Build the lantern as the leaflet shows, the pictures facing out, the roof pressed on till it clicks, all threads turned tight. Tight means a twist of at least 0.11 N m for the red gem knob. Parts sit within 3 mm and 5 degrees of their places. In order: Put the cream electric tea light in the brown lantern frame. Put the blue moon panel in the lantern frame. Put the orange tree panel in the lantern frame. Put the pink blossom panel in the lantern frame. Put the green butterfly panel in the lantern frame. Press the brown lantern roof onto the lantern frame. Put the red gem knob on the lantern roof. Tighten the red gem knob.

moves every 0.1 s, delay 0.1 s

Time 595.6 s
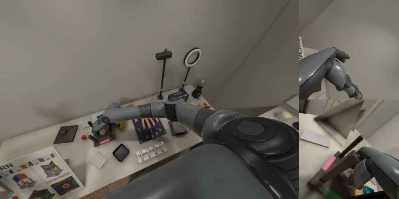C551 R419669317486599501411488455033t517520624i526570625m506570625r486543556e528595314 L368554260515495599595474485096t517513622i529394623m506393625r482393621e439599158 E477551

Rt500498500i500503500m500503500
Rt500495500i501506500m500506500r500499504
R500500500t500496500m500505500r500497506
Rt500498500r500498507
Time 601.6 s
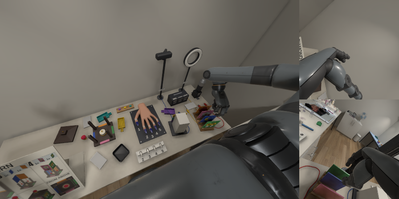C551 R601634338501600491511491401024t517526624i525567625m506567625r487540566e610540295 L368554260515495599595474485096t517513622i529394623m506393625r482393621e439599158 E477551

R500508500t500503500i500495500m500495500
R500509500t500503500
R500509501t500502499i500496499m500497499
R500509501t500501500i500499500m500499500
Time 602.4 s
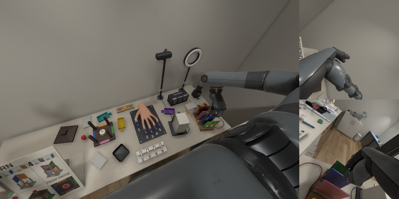C551 R601641338501600491510491401013t517532623i525562625m506562625r487540566e610546297 L368554260515495599595474485096t517513622i529394623m506393625r482393621e439599158 E477551

R500508501e498504504
R499508501
R499509500
R500509500
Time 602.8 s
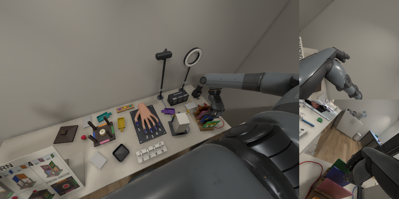C551 R601645338501600491510491401013t517532623i525562625m506562625r487540566e609548298 L368554260515495599595474485096t517513622i529394623m506393625r482393621e439599158 E477551

R501510500
R500513500
R500512500
hold
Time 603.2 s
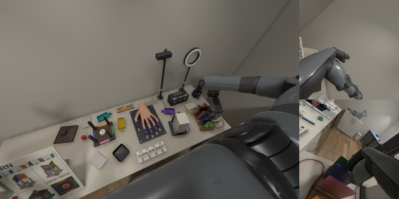C551 R601650339501600491510491401013t517532623i525562625m506562625r487540566e609552299 L368553260515495599595474485096t517513622i529394623m506393625r482393621e439599158 E477551

hold
hold
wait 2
Rt500504500i499494499m500494499
hold
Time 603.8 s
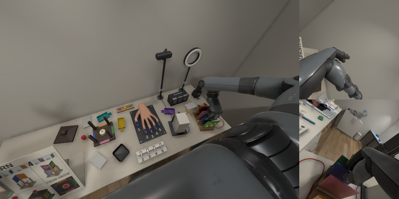C551 R601650339501600491510491401011t517533624i525560625m506561625r487540566e609552299 L368554260515495599595474485096t517513622i529394623m506393625r482393621e439599158 E477551

Rt500504500i499494500m500494500
Rt500504500i500496500m500496500
Rt500504500i500495500m500495500
Rt500504499i500497499m500498499
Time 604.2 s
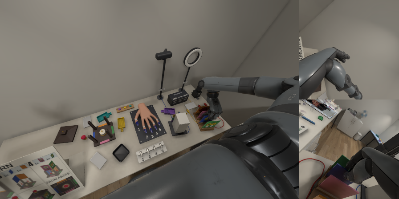C551 R601650339501600491510491401001t517536624i524554625m506554625r487540566e609552299 L368554260515495599595474485096t517513622i529394623m506393625r482393621e439599158 E477551

Rt501514494i499493497m500494496r500500498
Rt503525489i499489495m500490494r500500497
R500495500t503527487i499487494m500488493
R500486500t504526488i499486494r500500497
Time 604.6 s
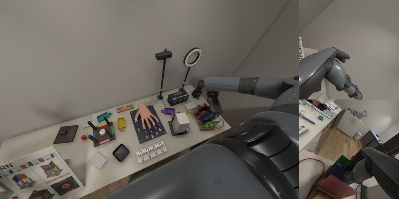C551 R601649338501600491510491401000t517539623i524554624m506554624r487540564e609551298 L368553260515495599595474485096t517513622i529394623m506393625r482393621e439599158 E477551

R500476500r500500497
R499470499m500488494
R499466500r500500497
R500465500
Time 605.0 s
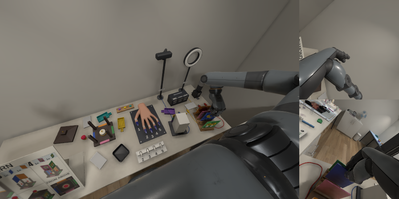C551 R601637338501600491510491401000t517539623i524554624m506553624r487540561e610542296 L368554260515495599595474485096t517513622i529394623m506393625r482393621e439599158 E477551

R500463500
R499463500r500501498
R494459498500501500500
R485455495500503500500
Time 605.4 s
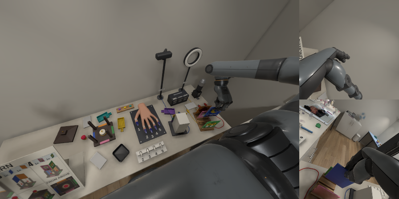C551 R600621338501600492509492401000t517539623i524554624m506553624r487541558e610531293 L368553260515495599595474485096t517513622i529394624m506393625r482393621e438599158 E477551

R473457491500506500500r500501499
R463465487499508501500
R456477484499509501500
R451488483499511501500
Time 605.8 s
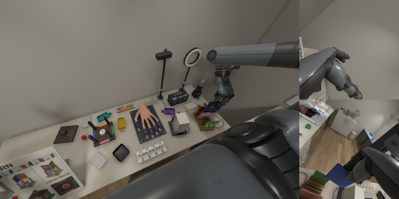C551 R586606333500600492499492400000t517539623i524554624m506553624r487542557e608521289 L368554260515495599595474485096t517513622i529394623m506393625r482393621e439599158 E477551

R449496483500511501500
R448499482500511501500
R448500481500511501500
R447501481500511502500
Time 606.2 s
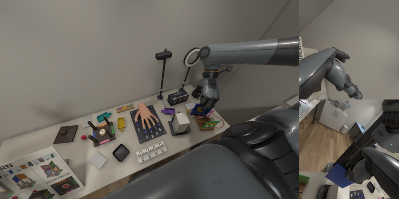C551 R564604325498600492483492402000t517539623i524554624m506553624r487542557e608520288 L368553260515495599595474485096t517513622i529394623m506393625r482393621e439599158 E477551

R447501482500511502500
R447501483500512502500
R447501484500512502500
R445501486500511502500
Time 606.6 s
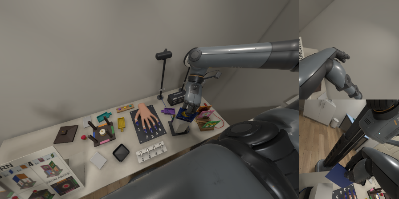C551 R541604317496600493467492406000t517539623i524554624m506553624r487542557e608525292 L368554260515495599595474485096t517513622i529394623m506393625r482393621e439599158 E477551

R445501488500511501500
R444501490500511501500
R444501492500511502500e492532525
R444501493500511502500e485531528
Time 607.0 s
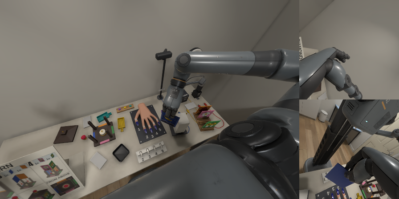C551 R518605312494600493454491412000t517539623i524554624m506553624r487542557e606539302 L368554260515495599595474485096t517513622i529394623m506393625r482393621e439599158 E477551

R444500493501511502500e481532529
R443500493501511502500
R442500494501512502500
R443501495500512502500
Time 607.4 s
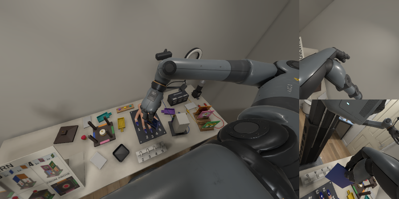C551 R495605310492600495440491420000t517539623i524554624m506553624r487542557e596553314 L368554260515495599595474485096t517513622i529394623m506393625r482393621e439599158 E477551

R443500497500511502500
R443500499501510502500e460518525
R442500501501510502500
R443500502501510501500
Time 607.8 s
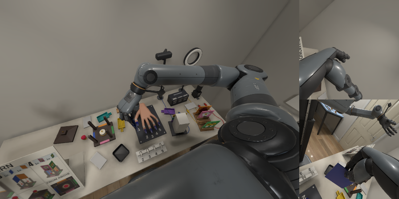C551 R471605309491599496429491430000t517539623i524554624m506553624r487542557e579561325 L368554260515495599595474485096t517513622i529394623m506393625r482393621e439599158 E477551

R443500503501511501500
R443500503501511502500
R443500503501510502500
R444500503501510502500
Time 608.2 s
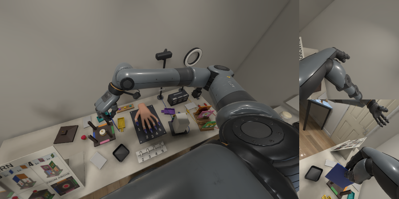C551 R448605310490599498420491441000t517539623i524554625m506553624r487542557e559566330 L368554260515495599595474485096t517513622i529394623m506393625r482393621e439599158 E477551

R443501503501510502500
R443503502501510501500e451501501
R444508502501510501500e452500498
R447515502501510502500
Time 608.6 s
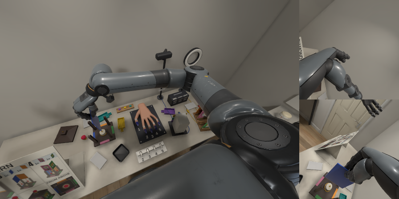C551 R424606312489599500412491453000t517539623i524554625m506553624r487542557e539566331 L368554260515495599595474485096t517513622i529394623m506393625r482393621e439599158 E477551

R455521502501508502500
R468523501501506501500
R481519500501504501500
R492509500t505525489i499485493r500501499
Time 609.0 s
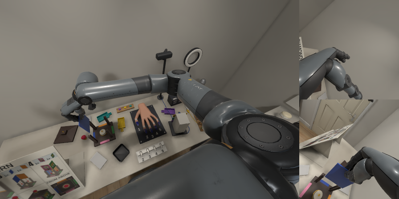C551 R410615312489599502408490462000t517539623i524554625m506553624r487542557e526570328 L368554260515495599595474485096t517513622i529394623m506393625r482393621e439599158 E477551

hold
R500500499
hold
R499502498500499500500
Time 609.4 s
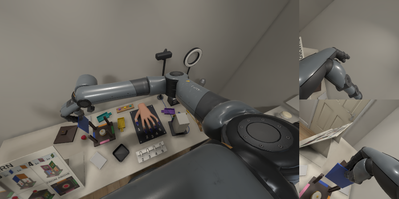C551 R409615312488599502408490462000t517539623i524553624m506553624r486543556e526570327 L368554260515495599595474485096t517513622i529394623m506393625r482393621e439599158 E477551

R498506497499496501500
R499508497499496502500
R500507498499498501500
R501504499
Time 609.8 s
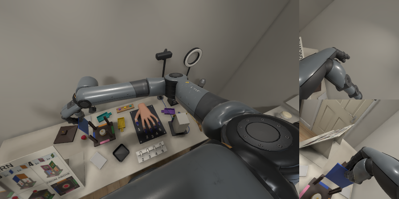C551 R409618311487599501410488458000t517539623i524553624m506553624r486543556e526572327 L368554260515495599595474485096t517513622i529394623m506393625r482393621e439599158 E477551

R501503499
R500502499
R500501498
R501501499
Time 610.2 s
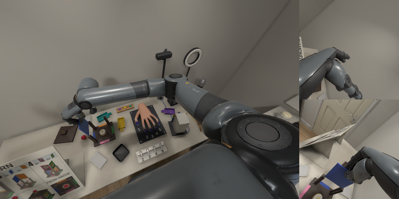C551 R409619311487599500410488458000t517539623i524553624m506553624r486543556e525572326 L368554260515495599595474485096t517513622i529394623m506393625r482393621e439599158 E477551

R501502499
R500503500
R500505501499500500500
R499507503497499499500
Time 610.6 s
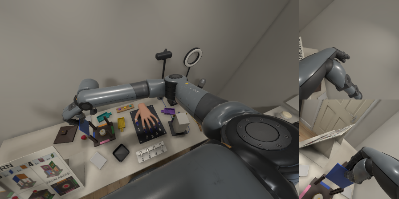C551 R409620311487599500410488458000t517539623i524553624m506553624r486543556e525573326 L368554260515495599595474485096t517513622i529394623m506393625r482393621e439599158 E477551

R497508506495499498500
R497506506495500498500
R499503504
hold
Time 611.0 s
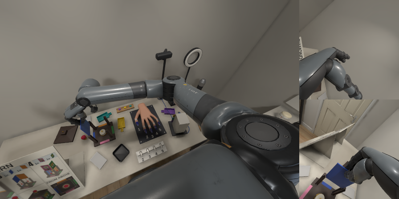C551 R408623313489599494410488459000t517539623i524553624m506553624r486543556e524574325 L368554260515495599595474485096t517513622i529394623m506393625r482393621e439599158 E477551

hold
hold
hold
R500510500
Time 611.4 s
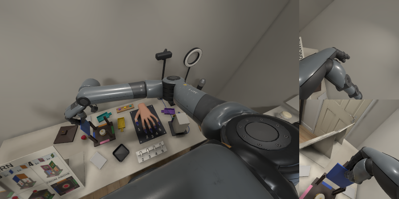C551 R408623313489599494410488459000t517539623i524553624m506553624r486543556e523574325 L368554260515495599595474485096t517513622i529394623m506393625r482393621e439599158 E477551

R500521500
R500528500
R501530500
R501531500500500500500
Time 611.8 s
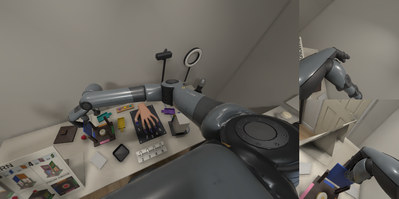C551 R408634313489599494410488459000t517539623i524553624m506553624r486543556e523579323 L368554260515495599595474485096t517513622i529394623m506393625r482393621e439599158 E477551

R500530500e495509493
R500525500
R501519499
R501514499
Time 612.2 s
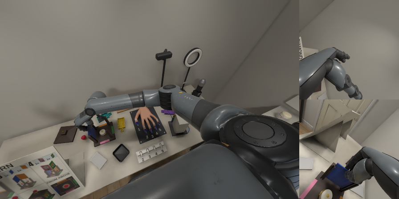C551 R408645313489599494410488459000t517539623i524553624m506553624r486543556e521582320 L368554260515495599595474485096t517513622i529394623m506393625r482393621e439599158 E477551

R500509500
R500504500
hold
hold
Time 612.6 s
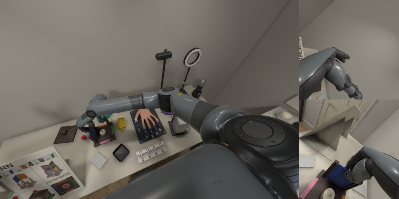C551 R408648313489599494410488459000t517539623i524553624m506553624r486543556e521583319 L368554260515495599595474485096t517513622i529394623m506393625r482393621e439599158 E477551

Rt502513495i499492497m500494497
R500499500t500499500i500499500m500499500
Ri500501500m500501500
R500497500t500499500i500502500m500502500
R501487500t500499500i500502500m500502500
R504475501500499500500t500498500i500503500m500503500
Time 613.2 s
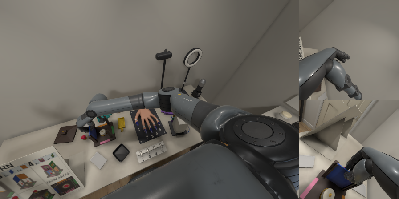C551 R408647313489599494410488459003t517536623i524556625m506555624r486543556e521583320 L368554260515495599595474485096t517513622i529394623m506393625r482393621e439599158 E477551

R516466504502497501500t500495500i501505500m500505500r500498504
R529463507504495503500t500497500m500505500r500497506
R540468508506493503500i500504500r500497507e542485518
R547476509507491502500m500502500r500499506e546484515
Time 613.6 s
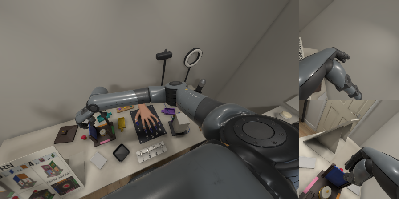C551 R416632315486599498412487454011t517532623i525560625m506560624r487541561e534577327 L368554260515495599595474485096t517513622i529394623m506393625r482393621e439599159 E477551

R551486510509490502500i500501500r500500504
R553494510511490502500
R553499511512491502500r500500502
R555501511511491502500r500500501
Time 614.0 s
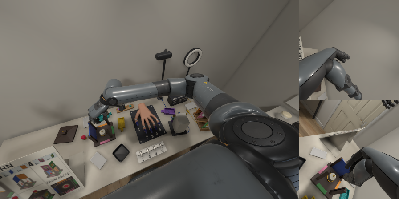C551 R438627320482598511420492440013t517532623i525562625m506561624r487540566e556572329 L368554260515495599595474485096t517513622i529394623m506393625r482393621e439599158 E477551

R555501511511491502500
R555501511511491503500
R554501511511492503500e551479485
R554501511510492502500e548476482
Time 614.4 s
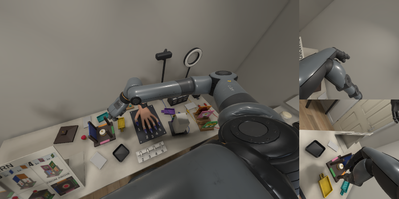C551 R461627325475594525428499430013t517532623i525562625m506561624r487540567e578566324 L368554260515495599595474485096t517513622i529394623m506393625r482393621e439599158 E477551

R554501511509492500500e543473480
R553501511507493498500e537472479
R552501512506494495500e530471480
R552501512505494493500
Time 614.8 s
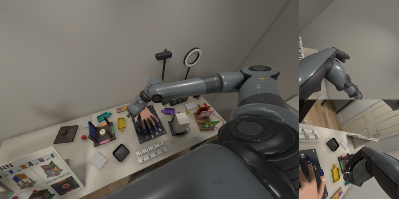C551 R483627330472590534436509424013t517532623i525562625m506561624r487540567e595554315 L368554260515495599595474485096t517513622i529394623m506393625r482393621e439599158 E477551

R552501512505494491500
R552500512504494489500
R552500512505494488500
R552500512505494489500
